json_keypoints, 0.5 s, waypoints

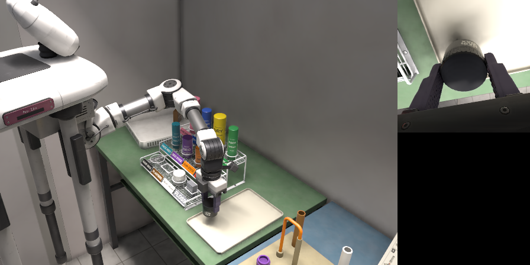R 407 -465 85, -1 -2 -100, -22 -97 2, 53. Base. Camera -381 -1081 958, 66 56 -51, 65 -76 1
{"arm": {"points": [407.7, -462.7, 204.5, 415.1, -428.9, 83.9, 398.9, -500.1, 85.1]}, "base": [0.0, 0.0, 0.000]}

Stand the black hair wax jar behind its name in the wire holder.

{"arm": {"points": [425.6, -354.0, 256.1, 432.8, -323.8, 135.9, 418.7, -385.4, 136.2]}}
